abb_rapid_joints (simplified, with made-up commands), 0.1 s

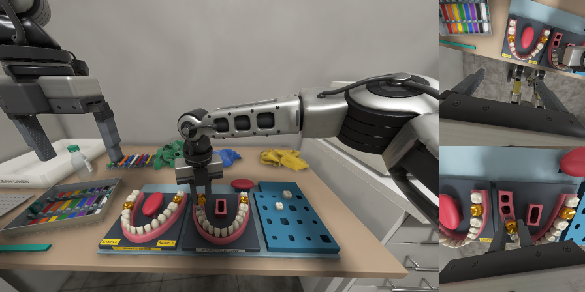R joints 112 1 -108 79 -65 79 57, 433 55 91, 0 0 -100, 26 -97 0, 25. L joints 139 54 -103 106 -55 108 -126, 352 244 273, 0 0 -100, 0 -100 0, 110. Torso joints 227. Base. Camera 132 1 394, 90 1 -43, 1 -100 0
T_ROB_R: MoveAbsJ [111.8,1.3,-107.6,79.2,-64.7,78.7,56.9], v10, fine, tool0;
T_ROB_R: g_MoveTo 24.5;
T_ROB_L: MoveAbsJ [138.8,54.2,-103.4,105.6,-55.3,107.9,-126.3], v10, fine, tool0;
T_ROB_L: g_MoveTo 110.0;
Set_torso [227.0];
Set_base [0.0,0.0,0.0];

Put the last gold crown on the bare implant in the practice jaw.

T_ROB_R: MoveAbsJ [111.3,0.0,-107.5,78.8,-64.9,78.1,57.8], v100, fine, tool0;
T_ROB_R: g_MoveTo 0.0;
